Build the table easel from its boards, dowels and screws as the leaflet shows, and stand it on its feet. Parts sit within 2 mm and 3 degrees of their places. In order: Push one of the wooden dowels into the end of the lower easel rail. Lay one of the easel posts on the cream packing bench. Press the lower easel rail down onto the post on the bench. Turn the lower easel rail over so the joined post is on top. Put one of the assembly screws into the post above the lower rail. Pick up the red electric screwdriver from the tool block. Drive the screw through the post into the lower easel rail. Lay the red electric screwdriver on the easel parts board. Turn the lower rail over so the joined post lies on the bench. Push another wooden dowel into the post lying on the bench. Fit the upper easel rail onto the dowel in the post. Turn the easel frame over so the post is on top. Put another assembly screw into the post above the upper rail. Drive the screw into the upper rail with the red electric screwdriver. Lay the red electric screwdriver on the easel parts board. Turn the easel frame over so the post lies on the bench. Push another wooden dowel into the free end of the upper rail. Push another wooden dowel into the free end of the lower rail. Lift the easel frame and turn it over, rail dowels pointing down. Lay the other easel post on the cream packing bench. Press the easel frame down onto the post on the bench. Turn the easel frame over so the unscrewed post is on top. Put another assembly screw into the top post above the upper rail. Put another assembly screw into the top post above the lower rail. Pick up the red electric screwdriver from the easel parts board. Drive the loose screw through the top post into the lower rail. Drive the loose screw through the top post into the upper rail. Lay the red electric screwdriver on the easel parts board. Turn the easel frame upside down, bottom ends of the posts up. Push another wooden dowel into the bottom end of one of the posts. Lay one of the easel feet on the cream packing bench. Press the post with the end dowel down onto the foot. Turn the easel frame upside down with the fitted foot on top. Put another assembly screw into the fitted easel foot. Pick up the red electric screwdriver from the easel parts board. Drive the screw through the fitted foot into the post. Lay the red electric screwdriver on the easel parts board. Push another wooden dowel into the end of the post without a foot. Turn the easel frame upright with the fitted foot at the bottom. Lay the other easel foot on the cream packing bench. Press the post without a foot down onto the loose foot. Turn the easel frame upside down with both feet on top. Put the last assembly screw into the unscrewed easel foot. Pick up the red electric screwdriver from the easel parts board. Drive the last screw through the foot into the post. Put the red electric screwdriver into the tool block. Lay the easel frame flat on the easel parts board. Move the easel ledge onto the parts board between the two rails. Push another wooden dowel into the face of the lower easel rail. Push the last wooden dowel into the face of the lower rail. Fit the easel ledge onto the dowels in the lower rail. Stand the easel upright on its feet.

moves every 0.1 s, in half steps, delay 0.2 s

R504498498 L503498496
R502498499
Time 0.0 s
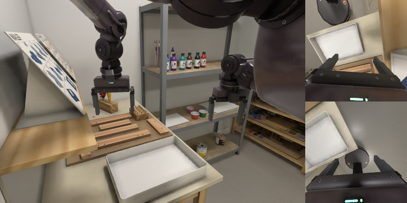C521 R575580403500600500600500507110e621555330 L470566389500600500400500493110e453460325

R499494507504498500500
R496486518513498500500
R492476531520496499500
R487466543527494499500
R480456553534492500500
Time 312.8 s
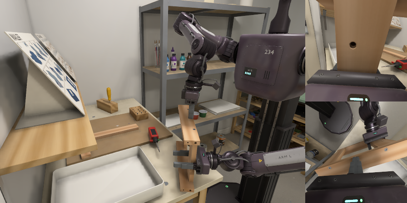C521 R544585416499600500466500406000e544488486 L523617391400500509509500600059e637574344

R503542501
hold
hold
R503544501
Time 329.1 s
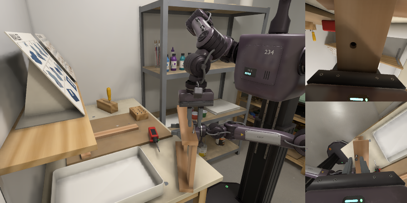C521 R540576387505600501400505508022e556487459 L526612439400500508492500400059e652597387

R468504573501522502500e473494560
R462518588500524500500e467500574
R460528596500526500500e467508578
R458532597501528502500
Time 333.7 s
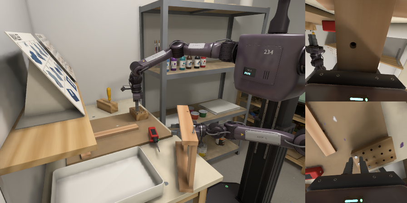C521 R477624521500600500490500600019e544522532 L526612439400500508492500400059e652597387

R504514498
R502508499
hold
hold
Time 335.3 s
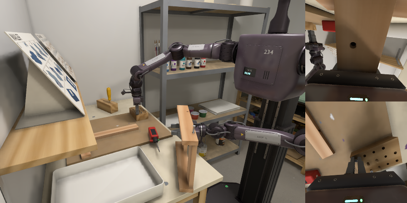C521 R477628521500600500490500600008e544524531 L526612439400500508492500400059e652597387

R504450500
R506440495500496500500
R510434488500492500500
R520436474502480499500
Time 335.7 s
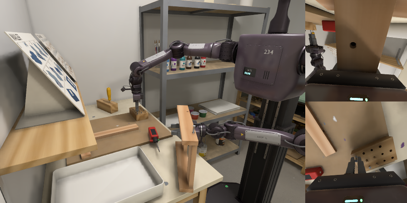C521 R477619521500600500490500599008e546520534 L526612439400500508492500400059e652597387

R534442457502468499500
R547450439500456500500
R557456427499446498500
R560458421499442498500
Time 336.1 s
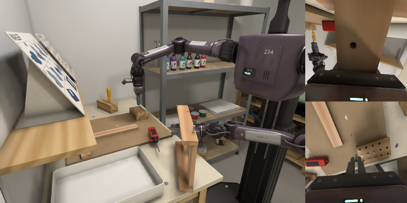C521 R483606513499600500471500596008e550515540 L526612439400500508492500400059e652597387

R560456421499442498500
R562456420500440500500e500480496
R561458418500440500500e498466488
R562458420499442498500e494462480
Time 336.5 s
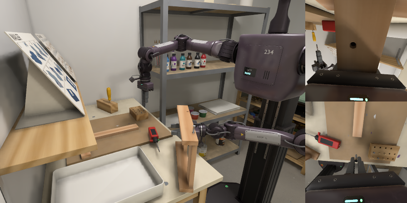C521 R496596497500600500433500574008e552511542 L526612439400500508492500400059e652597387

R560456421499440498500e491464475
R560458421499440498500e490458469
R562458420499442498500e491456466
R562458420499442498500e493446456
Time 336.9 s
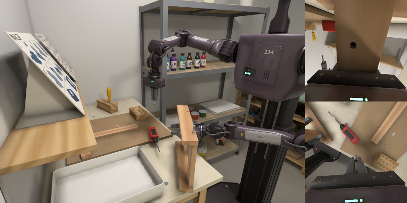C521 R509587479500600500407500536008e551502537 L526612439400500508492500400059e652597387

R560456421499440498500e494448454
R560456421500440500500e494454449
R560458421500442500500e500446444
R559458419499442498500e504444439
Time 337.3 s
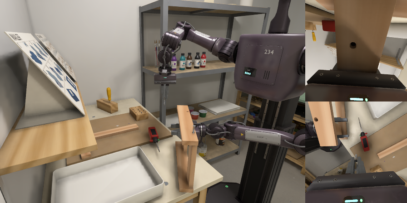C521 R523577462500600500400500491008e549491527 L526612439400500508492500400059e652597387

R560458421499442498500e503454442
R558464426497444499500e502466443
R551472433497450499500
R539486450500462500500
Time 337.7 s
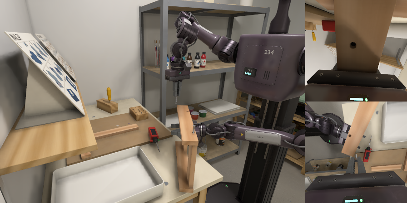C521 R536568445501600500414501449008e551481514 L526612439400500508492500400059e652597387

R525500466500476500500
R514508484497488499500
R504508495
R501506502500500500500
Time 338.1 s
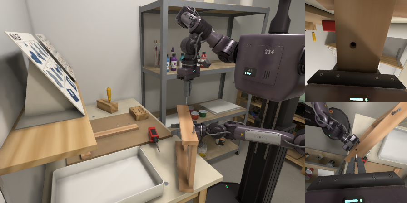C521 R544567435501600500430501429008e550479507 L526612439400500508492500400059e652597387

hold
hold
hold
hold
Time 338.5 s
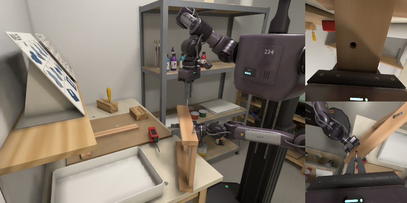C521 R544568435501600500430500428008e550479507 L526612439400500508492500400059e652597387

hold
R501498502
hold
hold
R503500501
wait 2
R502504499
R504510498
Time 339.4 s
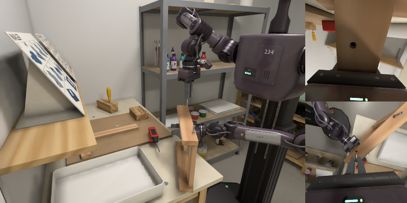C521 R544568435501600500430500428008e550479507 L526612439400500508492500400059e652597387

R504516498503500501500
R505522497
R505526497501500502500
R504524498
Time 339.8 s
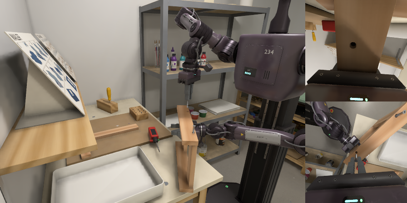C521 R544571434501600501430501428008e549480505 L526612439400500508492500400059e652597387

R504520498
R503518501
R503516501
R503514501
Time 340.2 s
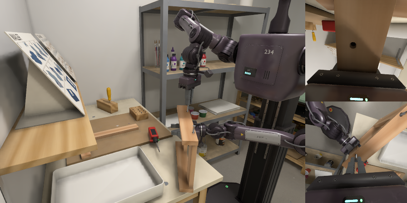C521 R545576434500600501430501428008e547482504 L526612439400500508492500400059e652597387

R503512501e500500491
R503510501
hold
hold
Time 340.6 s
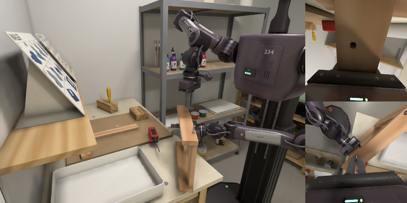C521 R545579434500600501430501428008e547483503 L526612439400500508492500400059e652597387

hold
R500500500502500499514
hold
hold
hold
